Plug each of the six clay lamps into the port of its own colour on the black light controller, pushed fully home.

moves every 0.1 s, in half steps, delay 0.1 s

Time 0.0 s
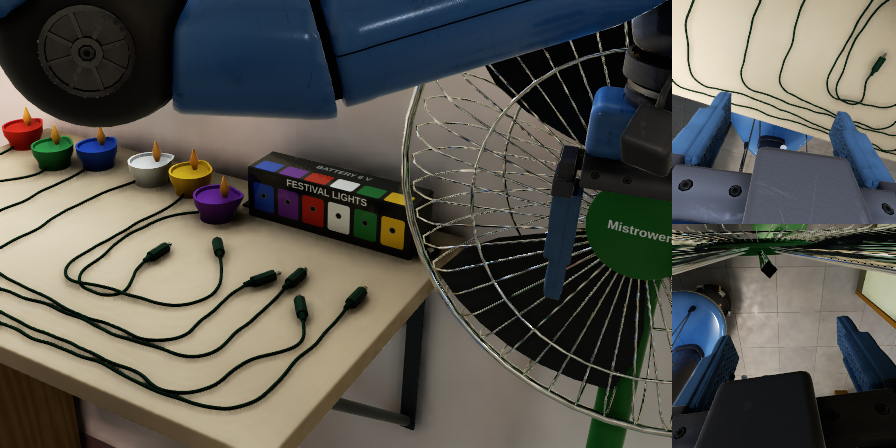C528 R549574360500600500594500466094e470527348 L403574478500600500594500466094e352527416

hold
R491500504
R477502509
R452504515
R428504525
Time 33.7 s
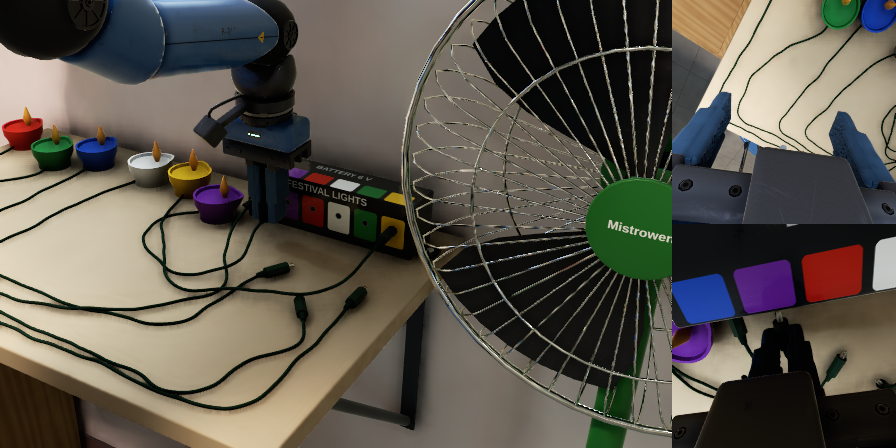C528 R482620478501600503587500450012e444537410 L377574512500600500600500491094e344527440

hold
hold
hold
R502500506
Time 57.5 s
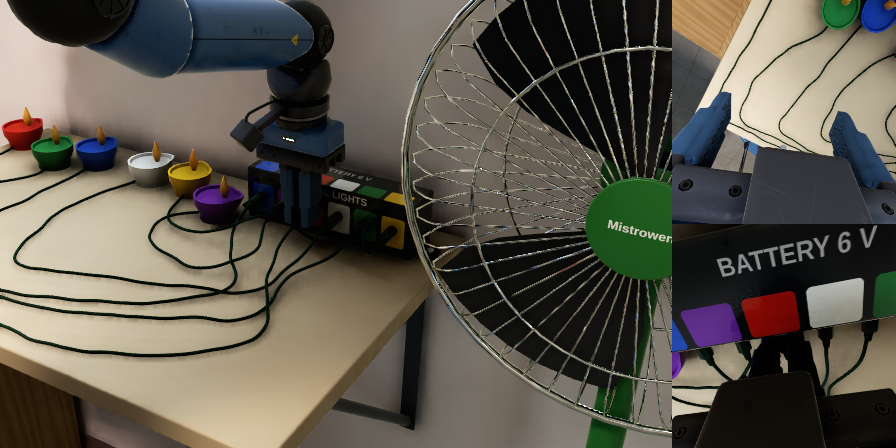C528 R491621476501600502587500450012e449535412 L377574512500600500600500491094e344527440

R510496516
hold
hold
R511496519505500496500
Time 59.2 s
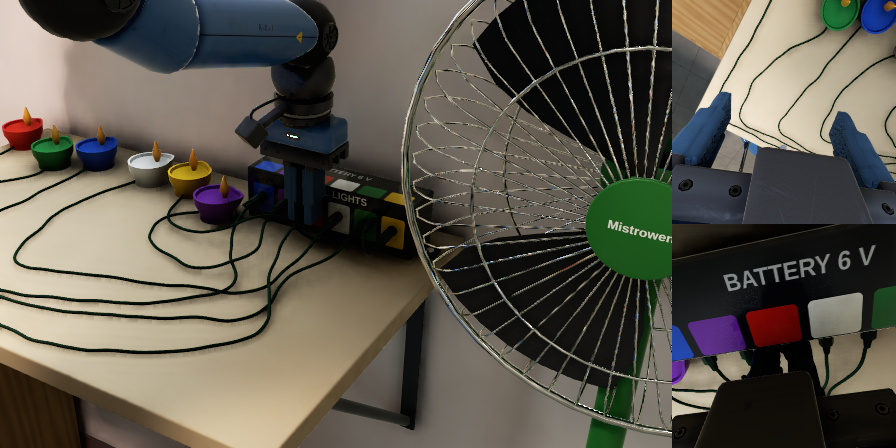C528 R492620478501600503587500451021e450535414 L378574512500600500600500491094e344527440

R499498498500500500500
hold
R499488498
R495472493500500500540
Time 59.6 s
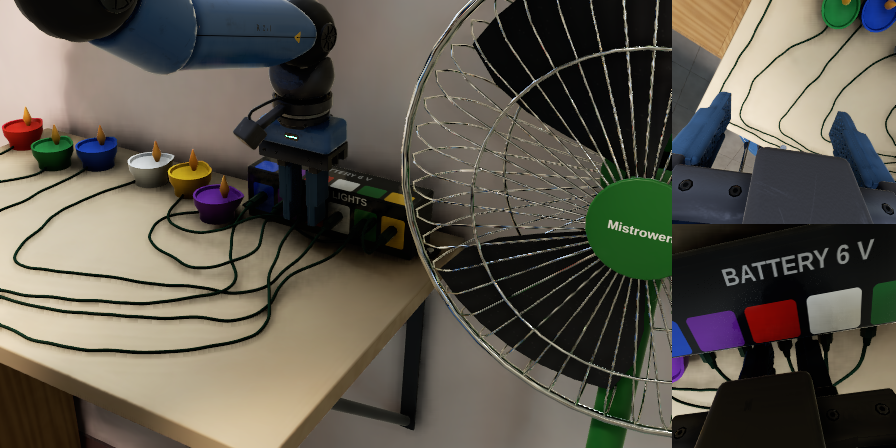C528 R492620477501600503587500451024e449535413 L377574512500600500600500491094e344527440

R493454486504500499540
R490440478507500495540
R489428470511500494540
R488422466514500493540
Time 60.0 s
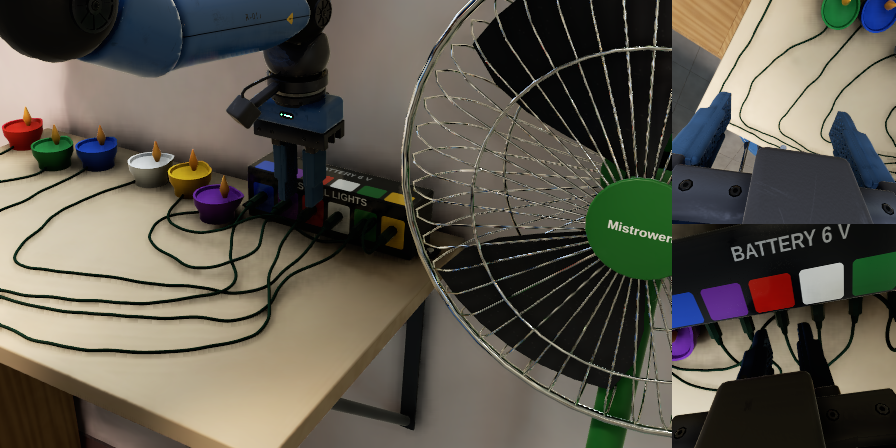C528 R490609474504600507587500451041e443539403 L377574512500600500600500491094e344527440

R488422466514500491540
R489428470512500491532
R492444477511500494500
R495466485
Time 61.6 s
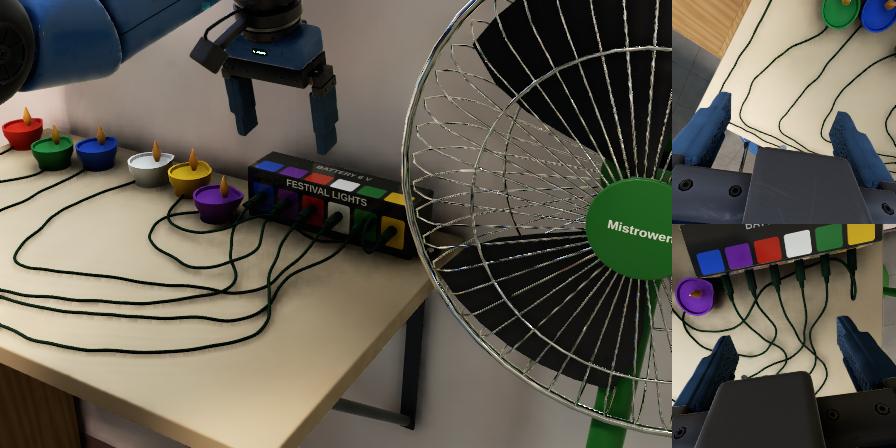C528 R487589466510598519587500451094e435542391 L377574512500600500600500491094e344527440

done
